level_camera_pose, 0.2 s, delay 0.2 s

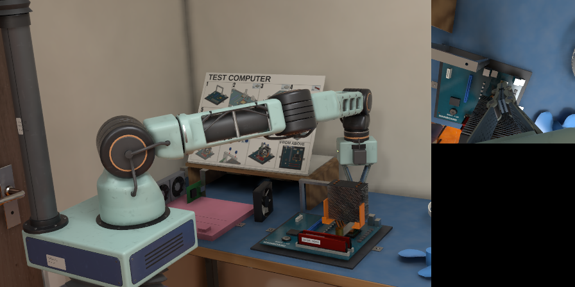R 319 671 1704, -3 100 -3, 100 3 -2, 0. Base. Camera 726, -2 27 96, 100 8 0
R580668676497600497600503498000 B500500500

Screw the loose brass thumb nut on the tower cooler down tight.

R580666676497600497600503494025
